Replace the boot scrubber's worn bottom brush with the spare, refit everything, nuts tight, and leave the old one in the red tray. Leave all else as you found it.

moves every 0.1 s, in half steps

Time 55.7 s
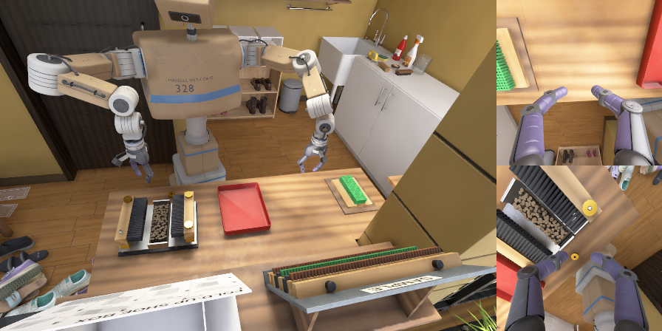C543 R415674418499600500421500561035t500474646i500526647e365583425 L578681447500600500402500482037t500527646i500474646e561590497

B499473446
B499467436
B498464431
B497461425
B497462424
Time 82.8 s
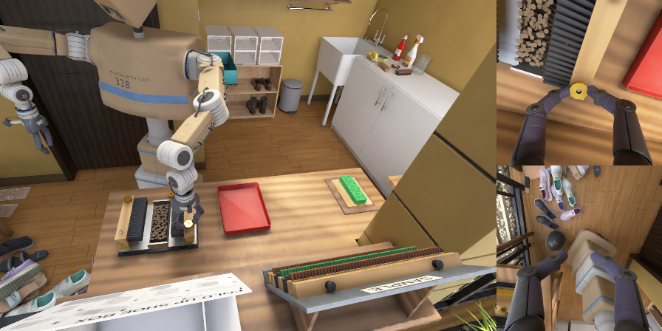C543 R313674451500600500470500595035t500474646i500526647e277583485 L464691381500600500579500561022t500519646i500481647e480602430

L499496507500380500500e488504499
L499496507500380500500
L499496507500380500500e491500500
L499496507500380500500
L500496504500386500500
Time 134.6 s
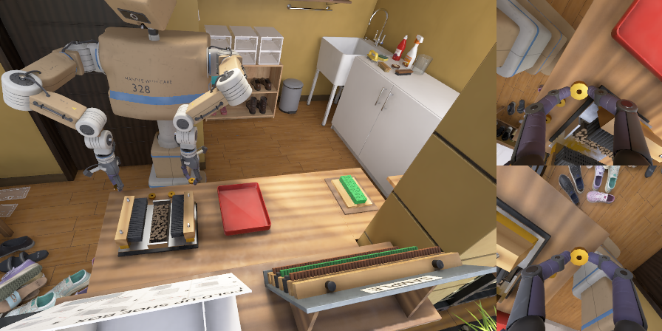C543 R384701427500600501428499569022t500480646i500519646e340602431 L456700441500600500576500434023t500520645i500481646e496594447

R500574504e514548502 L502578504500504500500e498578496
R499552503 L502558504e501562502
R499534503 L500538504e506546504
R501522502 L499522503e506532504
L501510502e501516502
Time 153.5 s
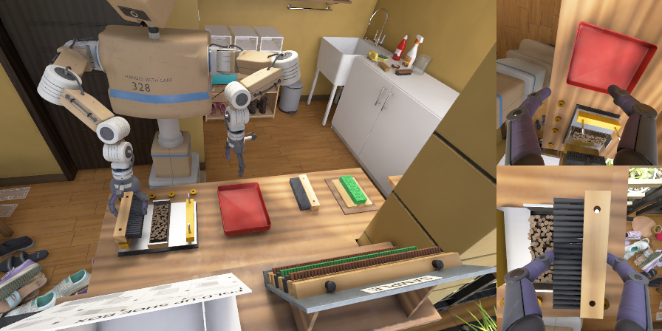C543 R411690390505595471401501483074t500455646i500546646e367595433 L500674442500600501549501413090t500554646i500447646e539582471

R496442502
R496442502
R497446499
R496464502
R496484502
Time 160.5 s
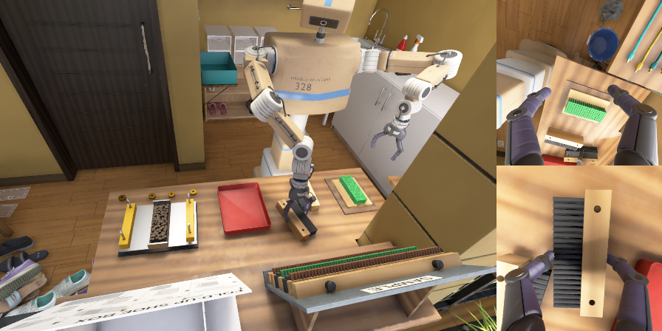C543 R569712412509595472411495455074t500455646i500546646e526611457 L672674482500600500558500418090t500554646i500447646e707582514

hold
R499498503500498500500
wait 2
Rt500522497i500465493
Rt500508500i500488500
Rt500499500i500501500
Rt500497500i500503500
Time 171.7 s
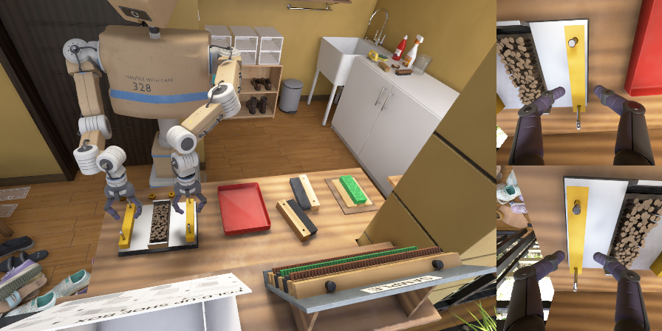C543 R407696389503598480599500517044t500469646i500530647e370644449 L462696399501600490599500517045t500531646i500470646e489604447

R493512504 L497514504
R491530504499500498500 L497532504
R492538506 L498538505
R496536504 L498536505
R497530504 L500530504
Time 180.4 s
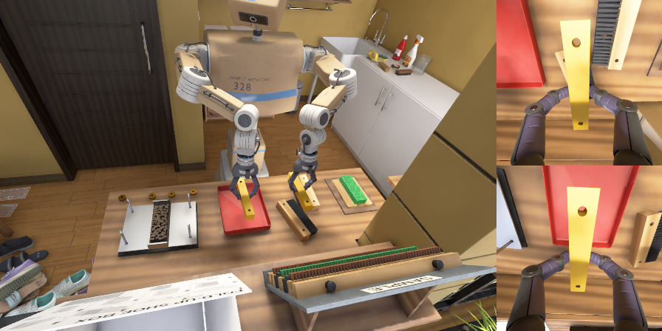C543 R516680409505598480597500524024t500480646i500520646e467592446 L570681422502599490597501524024t500520646i500480646e596593472

B499558507
B499550506
B499541505
B499530504
B500517502
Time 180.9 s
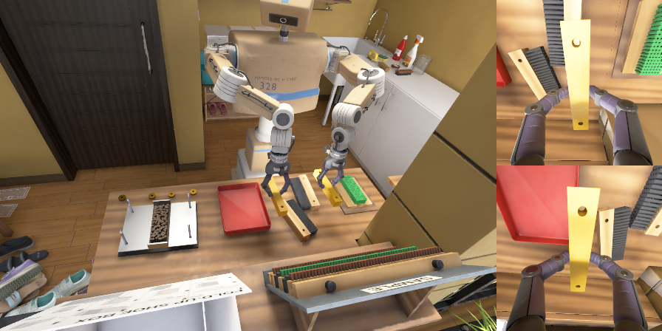C543 R543680414505598481596500526024t500480646i500520646e493592451 L597681429502599490596501526024t500520646i500480646e621593479

hold
hold
hold
hold
hold
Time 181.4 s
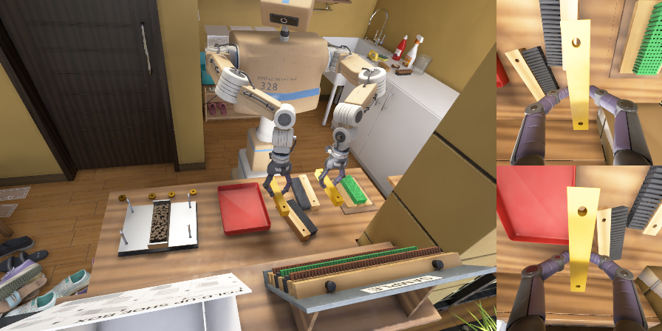C543 R543681414506598481596499527024t500480646i500520646e495592451 L597681429502599490596500526024t500520646i500480646e623593479

hold
hold
hold
R498496514500490500500 L502502504
R498496528500480500500 L505508506
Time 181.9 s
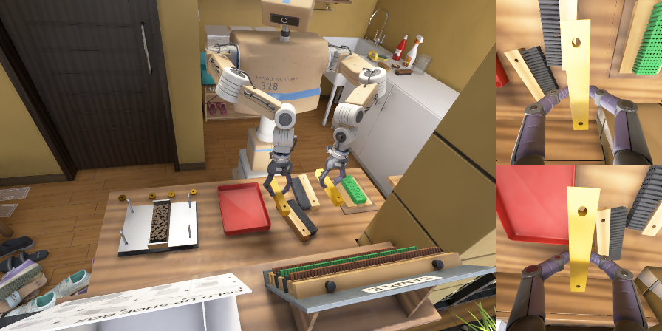C543 R544681415506598481596500529024t500480646i500520646e494592451 L598681429502599490596501526024t500520646i500480646e623593479

R495496545500466500500 L508514507
R495496558500456500500 L510518506
R495496565502448499500 L513524507
R495498567502446499500 L513530509
R496498569502446499500 L515534508
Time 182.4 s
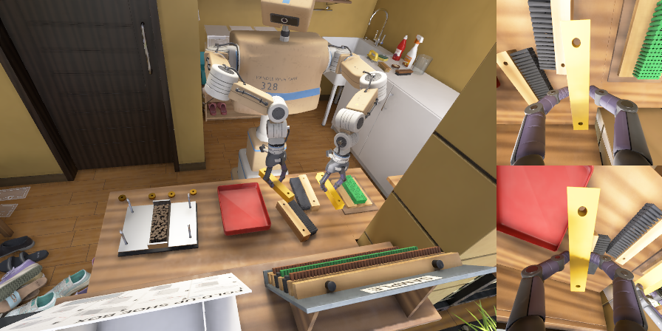C543 R543680429514598485577499564024t500480646i500520646e485589449 L601688430502599490596501526024t500520646i500480646e625597479

R496498569502446499500 L517536507
R495496567502446499500e485488501 L518536509
R496496569502444499500 L516538510
R496498569501444502500 L518536509
R497498566500444500500 L518538509501500502500
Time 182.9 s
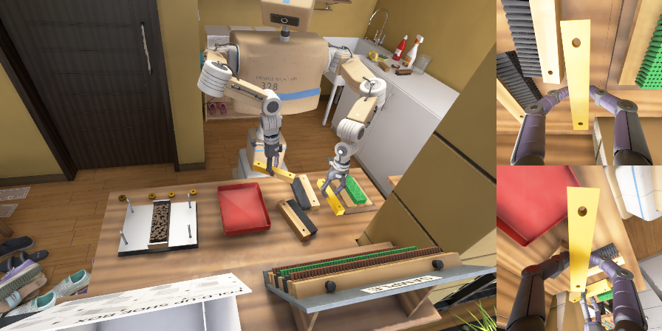C543 R542681447519598494535499594024t500480646i500520646e480587449 L605698431502599490596501526024t500520646i500480646e628604480

R499496565502446499500 L518536509
R497498566503448501500 L515534508
R496510564503450501500 L513530507
R497528557502454499500 L510526506
R499558543500466500500 L507522505
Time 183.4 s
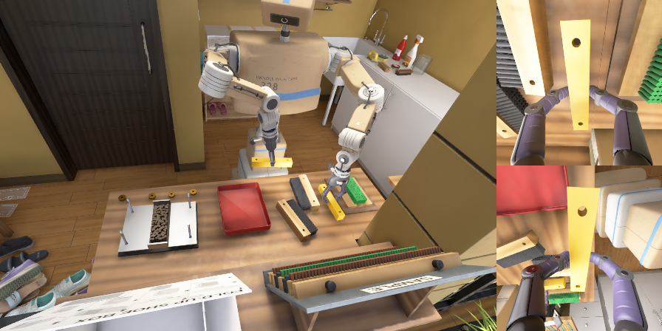C543 R541684464520598505489498599024t500480646i500520646e481588449 L609708433501600491596501526024t500520646i500480646e629610481

R498582528500478500500e523562497 L502516504
R499594516e518570500 L499510503
R496596506500496500500e514570502 L499508503
R498578501 L499504503
R499560503 L500506504
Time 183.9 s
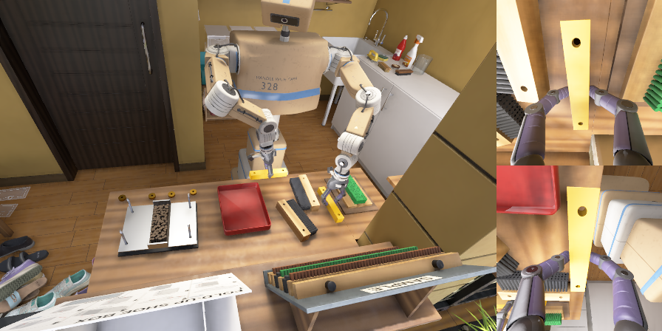C543 R541707467519598507478497597024t500480646i500520646e486605449 L609712432501600491596501527024t500520646i500480646e628613481

R499538503 L500506504
R499522503 L500504504
R500508500 L499500503
hold
hold
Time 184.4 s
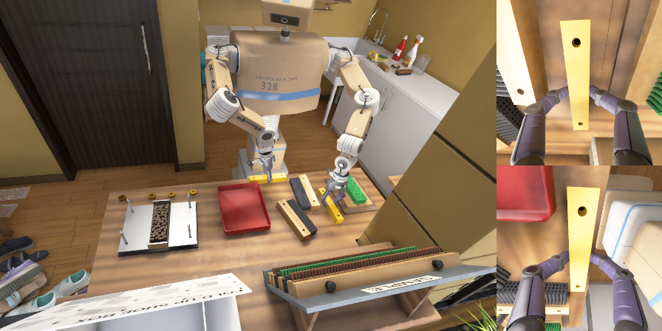C543 R541714467519598507478498598024t500480646i500520646e487611450 L609714432501600491596501527024t500520646i500480646e627614481

hold
hold
hold
R498498501 L500496504
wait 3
R501498502t500508497i500488496 Lt500492497i500512496
Rt500499500i500499500 Lt500501500i500501500
Rt500498500i500502500 Lt500502500i500498500
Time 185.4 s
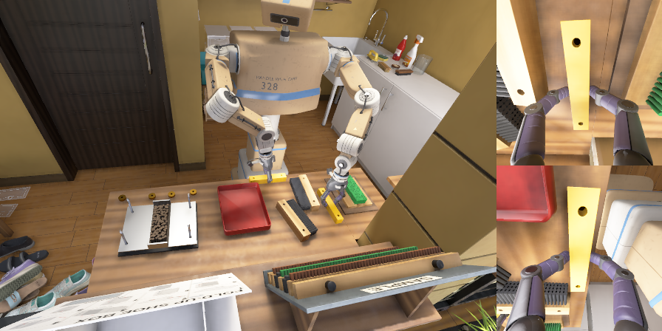C543 R541714467519598507478498598027t500478646i500522647e487611450 L609714432501600491596501527027t500522646i500479646e627614481

Rt500496500i500504500 Lt500504500i500496500
Rt500493500i500506500 Lt500506500i500494500
Ri500506500
Rt500497500i500503500
hold
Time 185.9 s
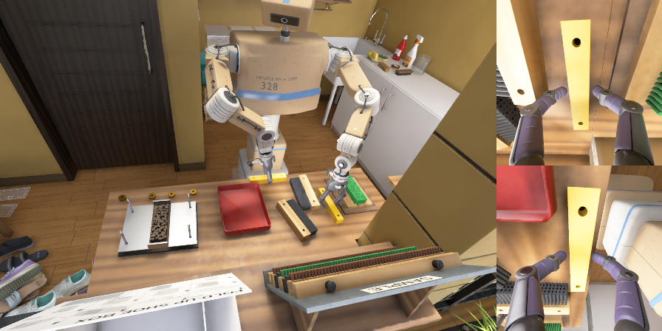C543 R541714467519598507478498598040t500472646i500528647e487611450 L609714432501600491596501527039t500528646i500473646e627614481

R499490503 L500492504
R499480503 L500480504
R499468503 L499468503
R499458503 L499458503
R499462503 L502462504
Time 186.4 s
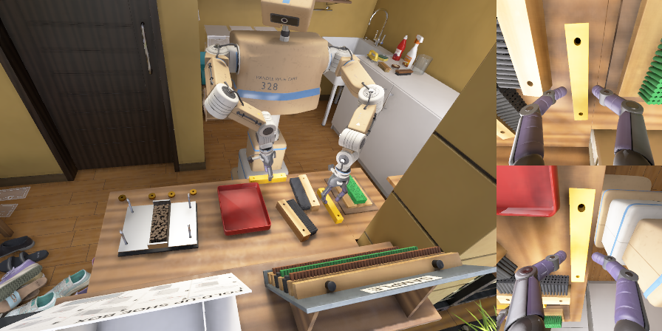C543 R541707467519598506478498598040t500472646i500528647e486606449 L609707432501600490596501526040t500529646i500472646e629610481

R501480502 L500478504
hold
hold
hold
R487482496500506500500t500488500i500512500 L502494508
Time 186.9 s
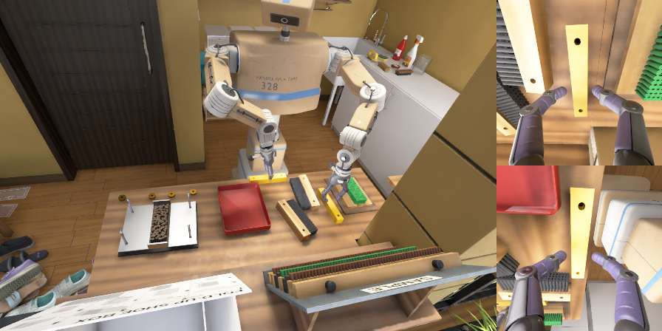C543 R541706467519598507479498598041t500471646i500528647e486605449 L609706433501600491596501526040t500529646i500472646e630609481

R470470484500512500500t500482500i500518500 L506490513
R445470465499522498500 L509486518500502500500
R420476452501534497500 L509482522502504499500
R407478443501538497500e396476507 L513478527503506501500e525478505
R406478442499538498500 L516476532503506501500
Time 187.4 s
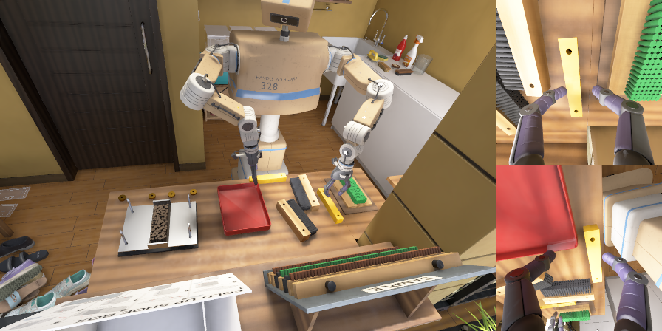C543 R523699455522598501505498600075t500454646i500546647e466599449 L612702438501600492597501523040t500529646i500472646e636605483

R408478441499540498500 L521472537503506501500
R407478443499540498500 L522470540503508501500
R406478442497540499500 L522470540503508501500
R408478441497540499500e417504539 L521470541503508501500
R408480441499540498500 L521470538504508500500
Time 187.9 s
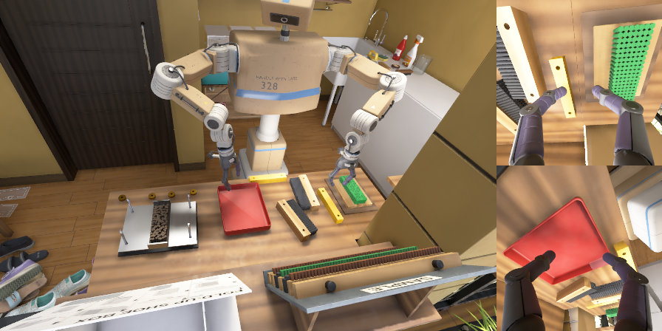C543 R498694438523597492541498591075t500454646i500546647e440596457 L618694448500600493599501517040t500529646i500472646e648599487

R406480442497540499500 L522470540504508500500
R408478441497540499500 L521470538503506501500
R408476441497540499500 L522470540503506501500
R409476443498540501500 L524470539504508498500
R409476443498540501500 L522472540504508498500
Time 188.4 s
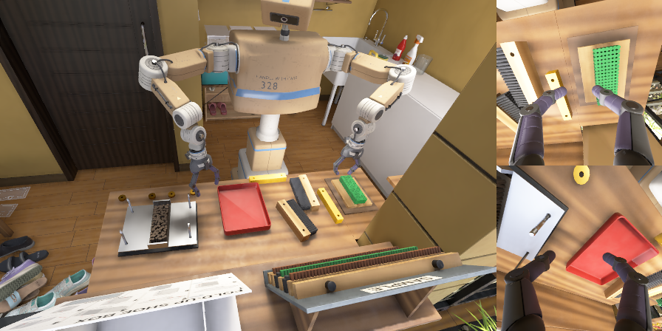C543 R473688421519597483571498570075t500454646i500546647e426596468 L623687458500600495600500510040t500529646i500472646e657593493

R408478441496540500500e486490516 L521470538504508500500
R407478439496542500500 L522470540503508501500
R411476442496540502500 L524470539503506501500
R412476444496540502500 L523472538504506500500
R408478441496540502500 L521472538504508500500
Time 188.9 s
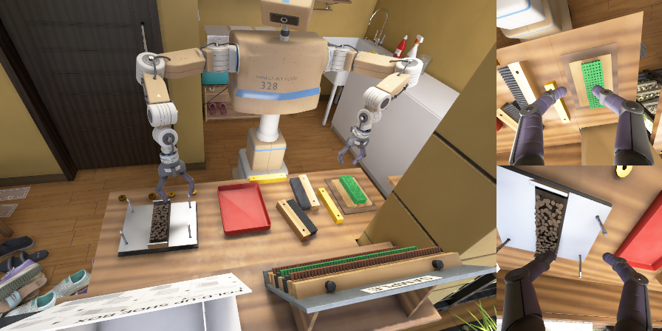C543 R448683404512596474592499539075t500454646i500546647e423594471 L629680468500600498600500503040t500529646i500472646e665589501

R413482443496538502500 L520472535502508499500e513472522
R429496452496532502500 L518476531502506499500e507466519
R447516466498524501500 L516480528503504501500e506474517
R471544483498514501500 L512484521503504501500e506488513
R491564496 L508488516
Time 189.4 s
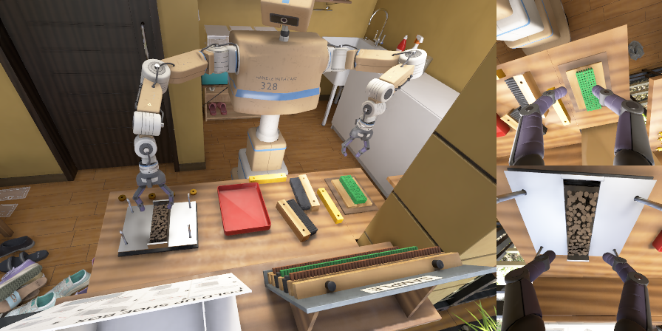C543 R433689394506596472598499517075t500454646i500546647e428598466 L633675474500600500600500498040t500529646i500472646e668582507

R501558502 L506492513502502499500
R504536503 L504492509
R504518503
hold
R502496504 L502498504
hold
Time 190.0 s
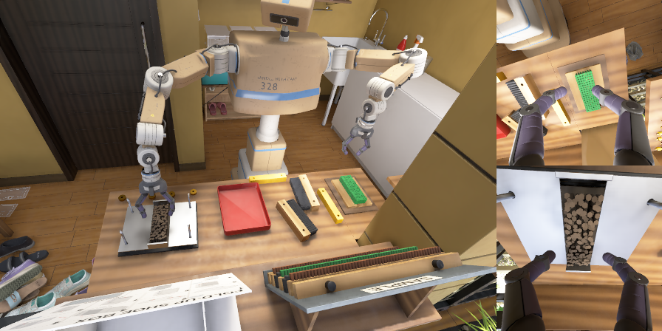C543 R433696394505596471598500518075t500454646i500546647e430603464 L633674476500600500600500497040t500529646i500472646e669582508

hold
hold
L503500501
R504494503
hold
R502496504
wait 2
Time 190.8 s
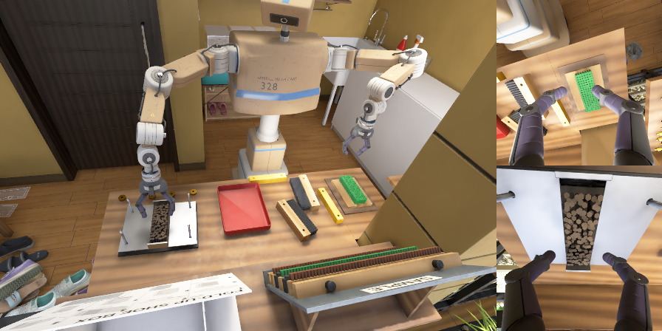C543 R433696394505596471598500518075t500454646i500546647e430603465 L633674475500600500600500497040t500529646i500472646e669582508

R503514505
R504530507
R503538505
R503538505
R500530504
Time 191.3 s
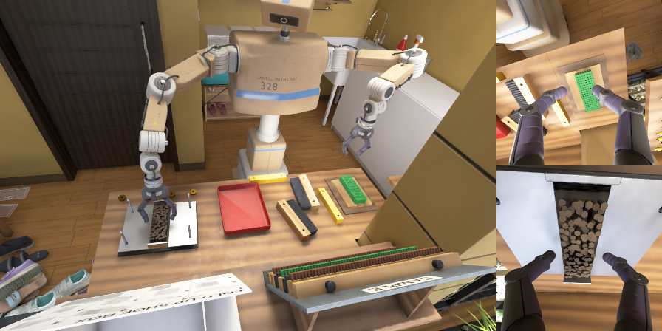C543 R433705395506596471598500518075t500454646i500546647e432608464 L633674475500600500600500498040t500529646i500472646e669582508

R502520504
hold
R502500504
hold
hold
Rt500505500i500495500
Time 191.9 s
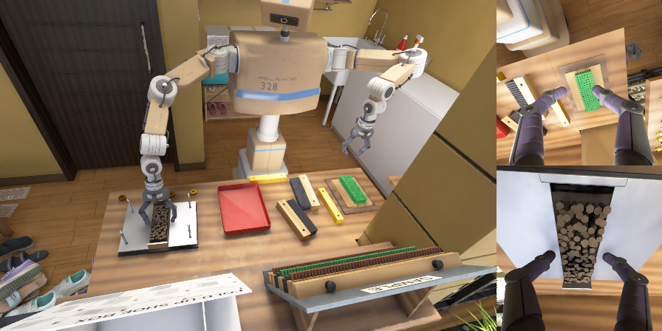C543 R433708395506596471598500518075t500454646i500546647e433610463 L633674475500600500600500498040t500529646i500472646e669582508

hold
Rt500505500i500495500
Rt500505500i500495500
Rt500505500i500495500
Rt500505500i500495500
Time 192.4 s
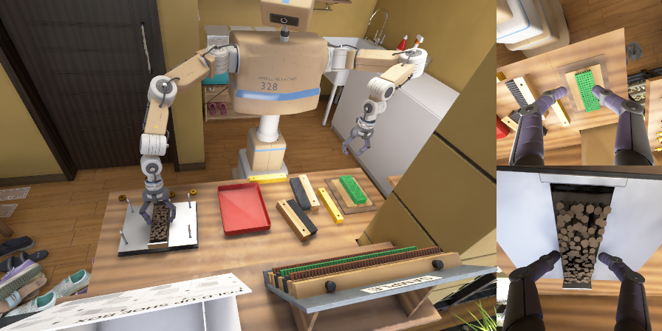C543 R433708395505596471598500518059t500462646i500538647e433610463 L633674475500600500600500498040t500529646i500472646e669582508

Rt500505500i500495500
Rt500505500i500495500
Rt500499500i500495500
Rt500505499i500492499
Rt500519495i500474492
Rt500531490i500459483
R502494504t500534487i500454479
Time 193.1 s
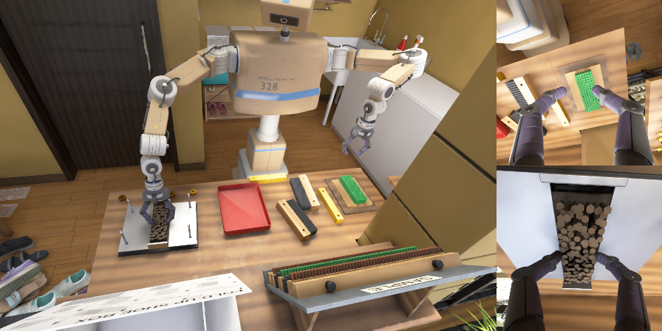C543 R433708395505596471598500518049t500466646i500532646e433610463 L633674475500600500600500497040t500529646i500472646e669582508

R502482504t500535487i500454479
R502470504
R503454501e496470500
R504446503i500453478
R502440504
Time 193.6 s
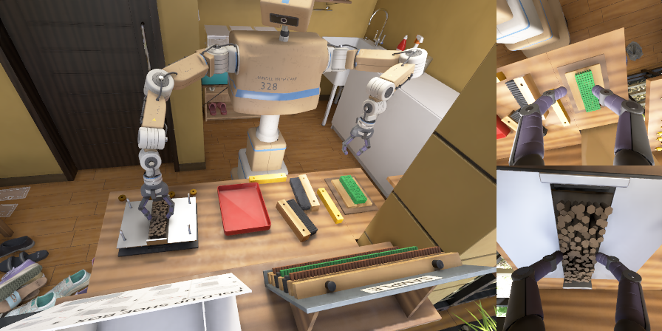C543 R433700395505596471598500518049t500467645i500533646e430605464 L633674475500600500600500497040t500529646i500472646e669582508

R502440504
R502442504
R502446504
R502446504
R502444504
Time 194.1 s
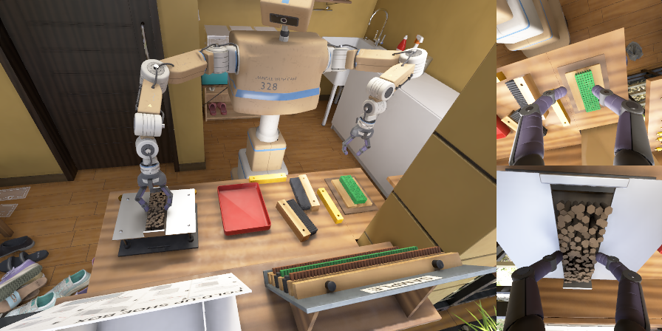C543 R433687395505596471598500518049t500467645i500533646e427598467 L633674475500600500600500497040t500529646i500472646e669582508

R502446504
R504452503
R502470504
hold
hold
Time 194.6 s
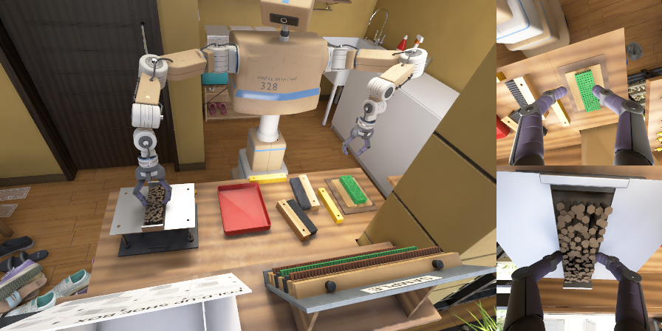C543 R433680395505596471598500518049t500467645i500533646e426594468 L633674475500600500600500498040t500529646i500472646e669582508

hold
hold
R510472506
R521454510
R546460520498500501500
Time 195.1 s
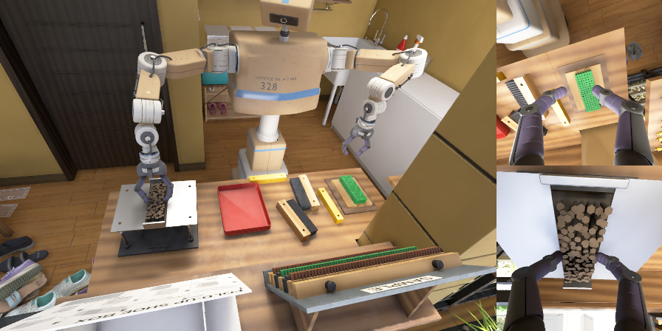C543 R436675396505595471598500517049t500467645i500533646e426593468 L633674475500600500600500497040t500529646i500472646e669582508

R572480529
R590492533e506494495
R597496537500498500500e513490489
R602498539e521494480
R602498539499498498500e528498475
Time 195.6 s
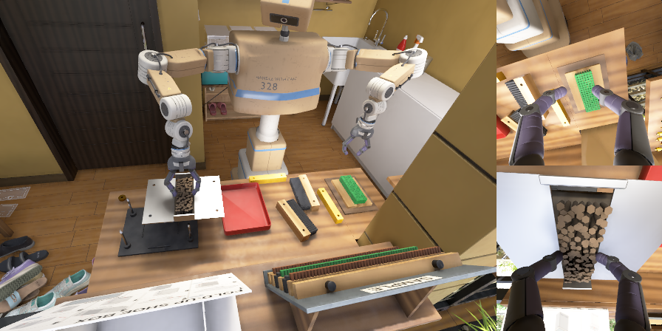C543 R460676404505595470598501518049t500467645i500533646e427591468 L633674475500600500600500498040t500529646i500472646e669582508

R602498539e531496473
R603498540499498498500e540494469 L502498504
R603498540e547494465
R601496537499498498500e556500461
R601496537499498498500e564496462
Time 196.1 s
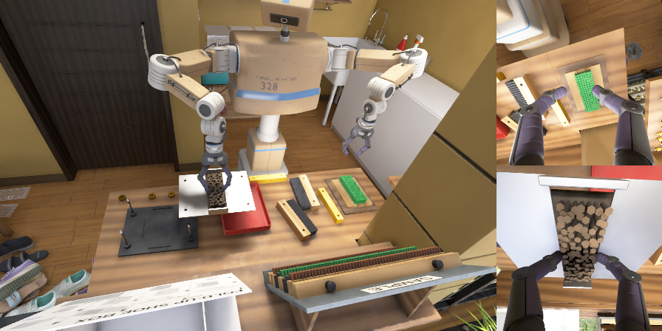C543 R487677414506595469598500519049t500467645i500533646e437590460 L633674475500600500600500497040t500529646i500472646e669582508

R599500538499498498500e573496462
R597506539e580504463
R594512536499498498500e580508467
R571542530e570526474
R551566522
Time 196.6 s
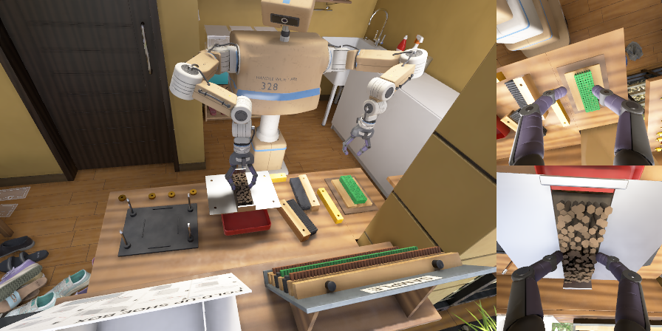C543 R510685423506595469598500521049t500467645i500533646e457592451 L634674475500600500600500497040t500529646i500472646e669582508

R521582512
R504582504
R496568502
R495548503
R495528503
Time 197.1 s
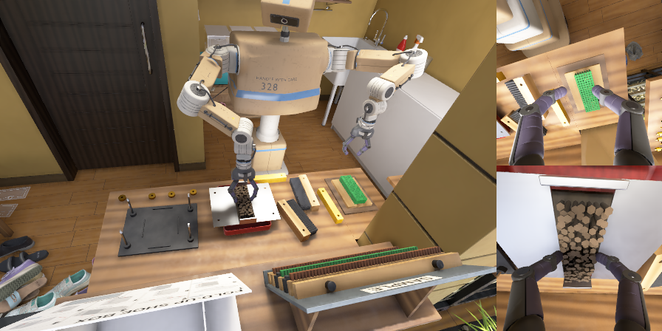C543 R512704423507595469598500521049t500467645i500533646e462606450 L634674475500600500600500497040t500529646i500472646e669582508

R496514502
R499504503
R497498504500498500500
R499496503
hold
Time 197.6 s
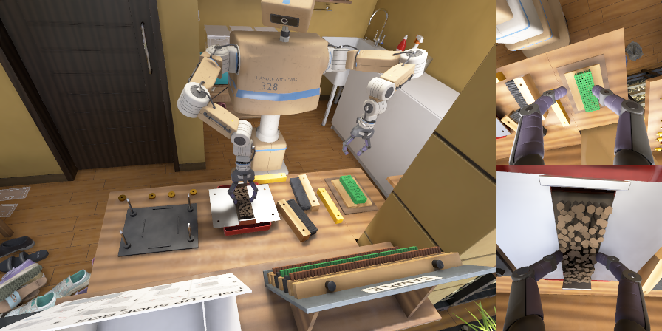C543 R512706423507595469598500522049t500467645i500533646e462608450 L634674475500600500600500498040t500529646i500472646e669582508

R499500503t500526492i500463486 L498498501t500506500i500494500
Rt500509498i500486497 L501504497498498501500t500518500i500482500
Rt500499500i500501500 L503510492496496500500i500483500
Rt500497500i500503500 L504516485496494500500
R498492501t500495500i500504500 L505520479494494501500
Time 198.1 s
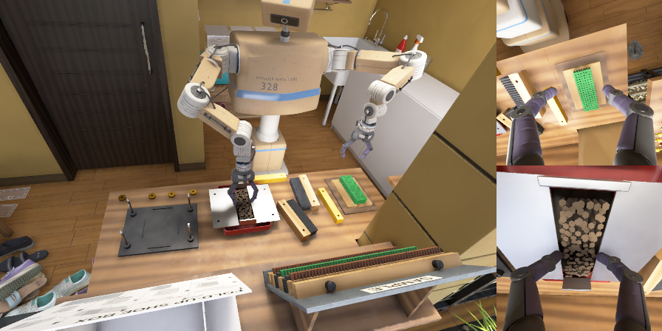C543 R512706423507595469598500522054t500465646i500535646e462608450 L634677472500600498600500501074t500546646i500455647e669584508

R496474502t500491500i500509500 L507526474491492500500
R494456505i500507500 L509530473490490498500
R482448518505500502500t500496500e487458500 L507534470490488498500
R467448528513498504500 L508536467490488498500
R452444537518496505500 L508536467488488499500
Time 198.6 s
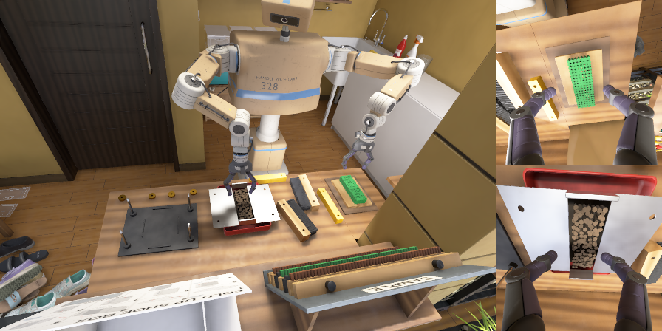C543 R507695427506596474597500523069t500457646i500543646e458600450 L637687463501599490599500511075t500546646i500455647e668590505

R443438546522496505500 L508536467488488499500
R438434551523496506500 L507530470488488499500
R438434551523496506500 L506528472490490498500
R444440546523496506500 L505522479493492499500
R449446541521498507500e472456521 L505518484493494499500
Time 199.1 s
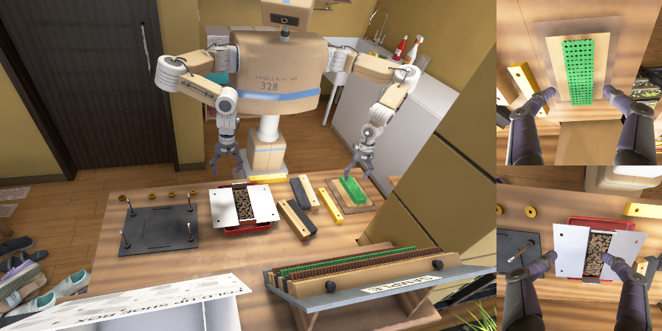C543 R492679440502600494597500526069t500457646i500543646e444589456 L639695456503598483598500520075t500546646i500455647e667596502

R461456533516498505500e484456517 L504512487495496498500
R476472523511498504500e492472511 L501508493497498499500
R488486513 L499502498498498501500
hold
L501496502
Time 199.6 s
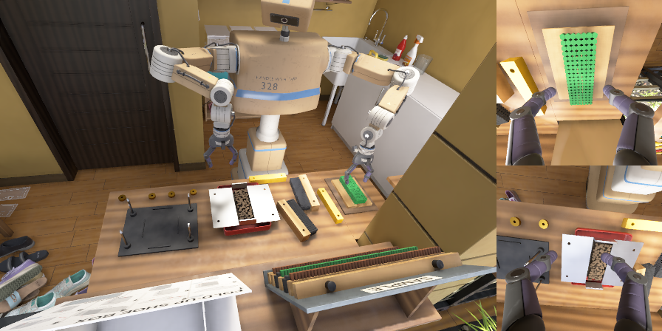C543 R487674443500600500596500527069t500457646i500543646e441583459 L640697454504598481598500522075t500546646i500455647e666598502

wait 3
R499498503 L499496503
R496498502
hold
R499498503
hold
hold
L501514502
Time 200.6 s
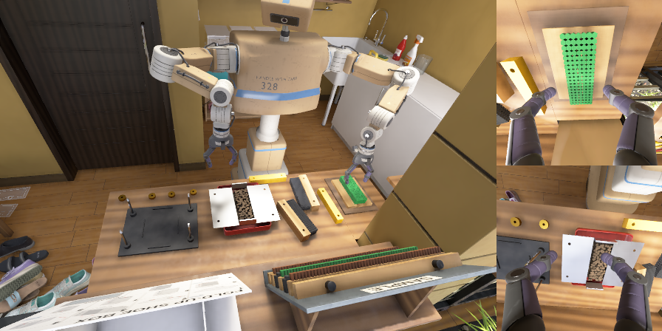C543 R487674443500600500596500527069t500457646i500543646e441583459 L640697454504598481598500522075t500546646i500455647e667598502

L501532502
L502542504
L501538502497500499500e492522493
L499530503e492516493
L499522503
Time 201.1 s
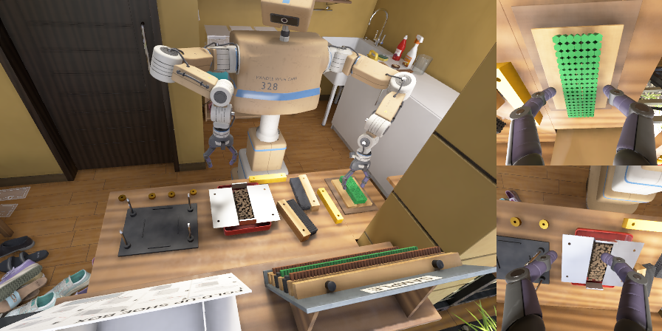C543 R487674443500600500596500527069t500457646i500543646e441583459 L640706454504598480598500522075t500546646i500455647e665604500

L500512504
hold
hold
hold
Lt500495500i500505500
hold
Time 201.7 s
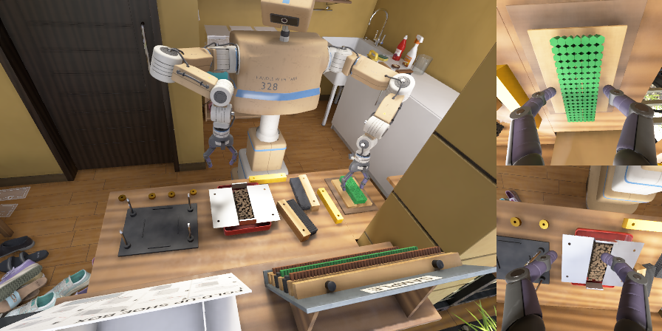C543 R487674443500600500596500527069t500457646i500543646e441583459 L640708454504598480598500522073t500545646i500455647e665605500

Lt500495500i500505500
Lt500495500i500505500
Lt500495500i500505500
Lt500495500i500505500
Lt500495500i500505500
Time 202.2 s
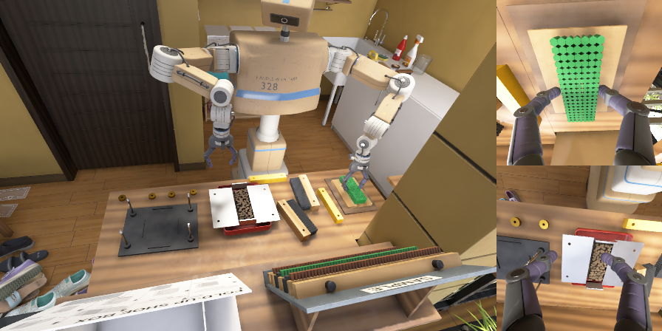C543 R487674443500600500596500527069t500457646i500543646e441583459 L640708454504598480598500522057t500537646i500463647e665605500

Lt500495500i500505500
Lt500501500i500505500
Lt500494499i500509499
Lt500481495i500527492
Lt500469490i500541483
L497488499t500466488i500545479
L490470494500498500500t500466487i500546478
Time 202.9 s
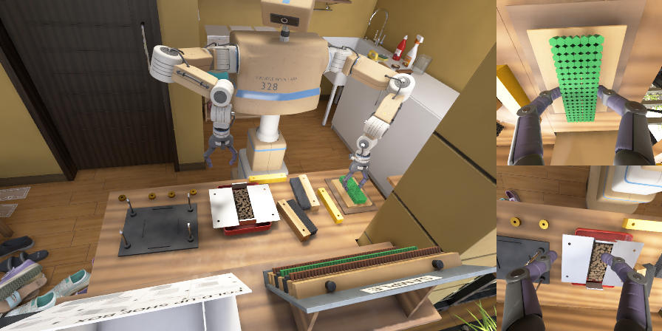C543 R487674443500600500596500527069t500457646i500543646e441583459 L640708454504598480598500522049t500533646i500467646e665605500

L473456482500494500500
L453448468500488500500
L438446457500484500500t500467488
L431444452500482500500
L431444452500480500500
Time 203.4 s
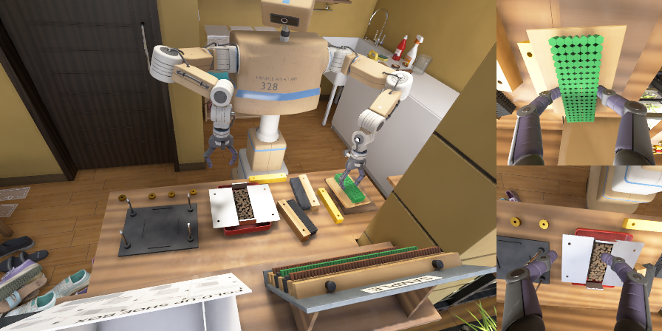C543 R487674443500600500596500527069t500457646i500543646e441583459 L628696444506598481595500532049t500533645i500467646e655599492

L431444452499480498500e421472454
L431444452499482498500
L431444452500482500500
L435448454500482500500
L442452460498484501500
